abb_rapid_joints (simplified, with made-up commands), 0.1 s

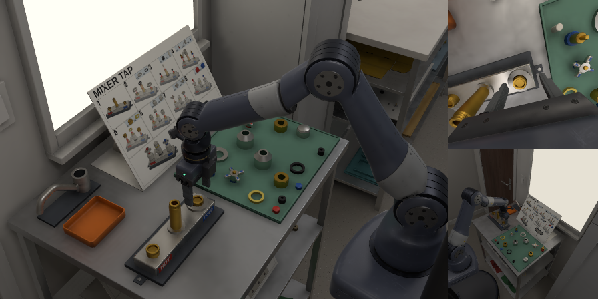R joints -24 44 74 -1 62 16, 531 205 925, 0 -1 -100, 14 -99 1, 68. Torso joints 496. Base. Camera -145 928 1917, 48 -59 -65, -77 -64 1
MoveAbsJ [-23.7,43.8,74.4,-0.5,61.8,15.8], v10, fine, tool0;
g_MoveTo 67.9;
Set_torso [496.0];
Set_base [0.0,0.0,0.0];

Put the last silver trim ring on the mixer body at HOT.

MoveAbsJ [-18.8,42.5,72.2,-0.6,65.5,11.0], v300, fine, tool0;
g_MoveTo 70.9;
Set_base [0.2,0.1,0.0];
